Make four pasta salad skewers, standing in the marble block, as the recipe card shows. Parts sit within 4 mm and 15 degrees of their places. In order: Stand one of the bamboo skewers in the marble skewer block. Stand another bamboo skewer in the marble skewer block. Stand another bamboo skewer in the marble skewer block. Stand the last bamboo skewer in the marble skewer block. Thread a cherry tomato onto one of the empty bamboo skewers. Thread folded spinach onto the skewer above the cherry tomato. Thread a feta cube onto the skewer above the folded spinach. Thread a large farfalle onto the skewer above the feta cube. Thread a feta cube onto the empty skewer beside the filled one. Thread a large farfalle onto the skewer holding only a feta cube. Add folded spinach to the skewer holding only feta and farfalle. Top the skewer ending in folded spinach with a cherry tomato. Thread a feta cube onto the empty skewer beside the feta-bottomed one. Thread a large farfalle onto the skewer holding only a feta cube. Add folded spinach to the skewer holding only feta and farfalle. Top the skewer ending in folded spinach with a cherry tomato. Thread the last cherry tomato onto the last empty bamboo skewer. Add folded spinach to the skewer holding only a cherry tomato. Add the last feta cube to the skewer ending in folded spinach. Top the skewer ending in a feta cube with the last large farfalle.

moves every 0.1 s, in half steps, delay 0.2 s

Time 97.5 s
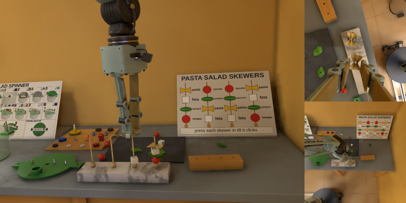C512 R483559438501600500445501416030e425388382

hold
hold
R500510502
R500520502
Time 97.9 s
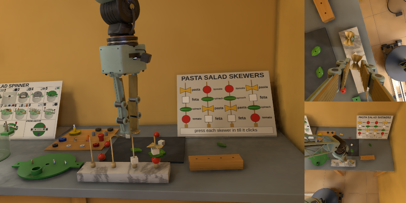C512 R482559437500600500444500417030e425388382

R500528502
R500530500
R500546500
R500562500
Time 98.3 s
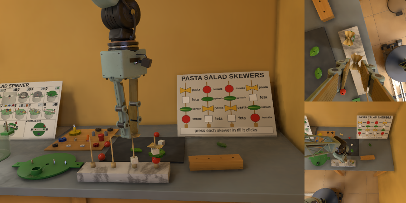C512 R482563437499600500444499417030e426389383

R500564500
R500554500502502498500
R498536500
R500522500
